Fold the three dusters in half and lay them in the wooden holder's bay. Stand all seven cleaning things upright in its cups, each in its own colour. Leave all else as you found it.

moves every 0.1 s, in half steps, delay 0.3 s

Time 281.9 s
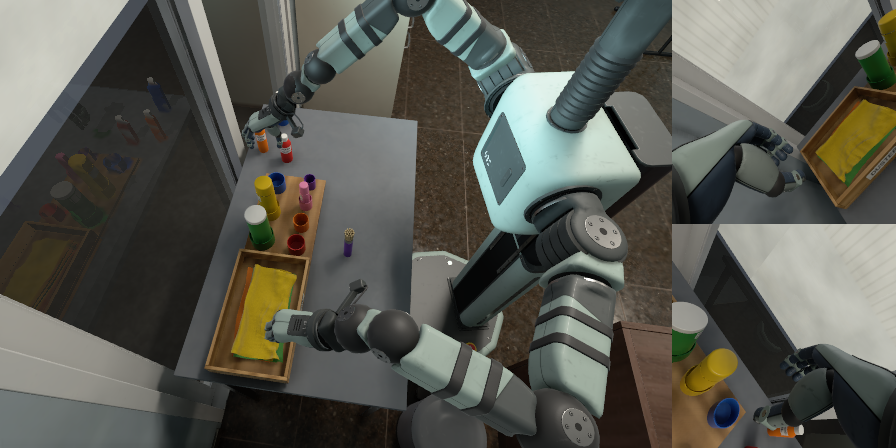C560 R454684421498600501400498503058t513504605i517574605m503575605r490575602e534590430 L476677297486599503597514480024t512479604i517442605m503442605r490442602e565629255

R516498576499512498500
R516502574499512498500
R514506570500512500500
R513516559498512501500
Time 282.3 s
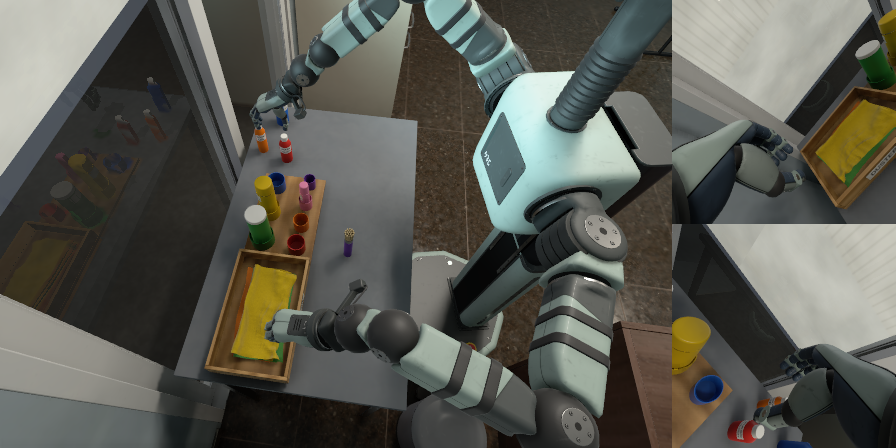C560 R456684437499600501401499512058t513504605i517574605m503575605r490575602e536589438 L476677297486599503597514480024t512479604i517442605m503442605r490442602e565629255

R511530548498510501500
R507546532
R505558518
R504562509
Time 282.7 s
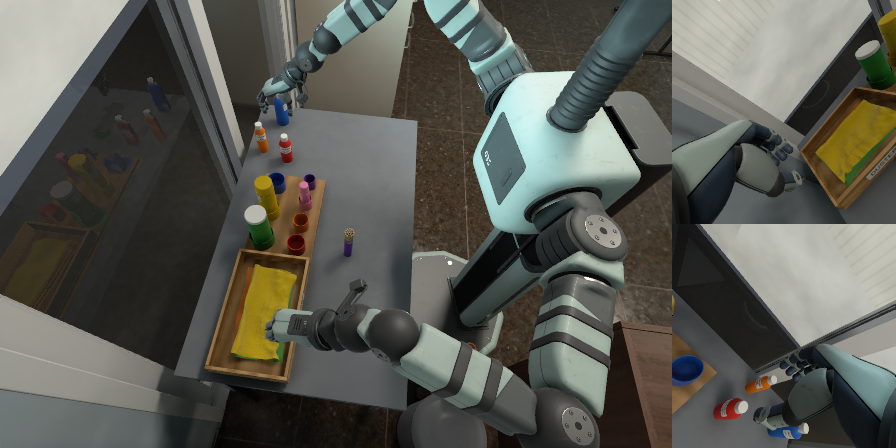C560 R459687451499600500402499521058t513504605i517574605m503575605r490575602e536591445 L476677297486599503597514480024t512479604i517442605m503442605r490442602e565629255

R502562503
R503548501500500500500
R504532499
R504514499
